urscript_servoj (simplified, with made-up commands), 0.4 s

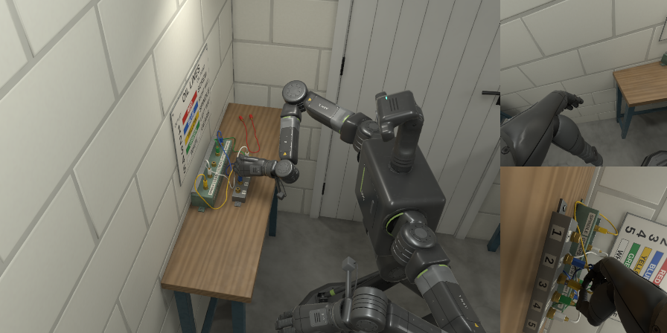R joints 97 53 -122 131 7 -106 46, 450 -349 83, 26 -89 -36, 96 26 5, 0, tips 18 37 106, 19 52 108, 6 43 71, -10 40 63, -21 39 57. L joints 99 100 -65 115 107 -77 26, 347 402 256, 0 -34 -94, -100 0 0, 96, tips 15 12 123, 21 -106 124, 4 -106 125, -13 -107 122, -28 -104 102. Torso joints 284. Base. Camera 522 955 1296, -6 -73 -69, -100 8 0
right: servoj([1.6908, 0.9331, -2.1298, 2.2778, 0.1237, -1.8514, 0.7984])
right: rq_move(255)
right: set_thumb([0.018, 0.037, 0.106])
right: set_index([0.019, 0.052, 0.108])
right: set_middle([0.006, 0.043, 0.071])
right: set_ring([-0.010, 0.040, 0.063])
right: set_little([-0.021, 0.039, 0.057])
left: servoj([1.7258, 1.7371, -1.1346, 2.0098, 1.8738, -1.3462, 0.4538])
left: rq_move(0)
left: set_thumb([0.015, 0.012, 0.123])
left: set_index([0.021, -0.106, 0.124])
left: set_middle([0.004, -0.106, 0.125])
left: set_ring([-0.013, -0.107, 0.122])
left: set_little([-0.028, -0.104, 0.102])
set_torso([0.284])
set_base([0.000, 0.000, 0.0000])

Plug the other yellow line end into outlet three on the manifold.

right: servoj([1.6756, 0.9155, -2.1618, 2.2607, 0.1076, -1.8495, 0.8346])
right: rq_move(254)
right: set_thumb([0.019, 0.048, 0.100])
right: set_index([0.022, 0.042, 0.101])
right: set_middle([0.006, 0.043, 0.066])
right: set_ring([-0.010, 0.040, 0.058])
right: set_little([-0.020, 0.040, 0.054])
left: servoj([1.7265, 1.7345, -1.1329, 2.0092, 1.8729, -1.3484, 0.4561])
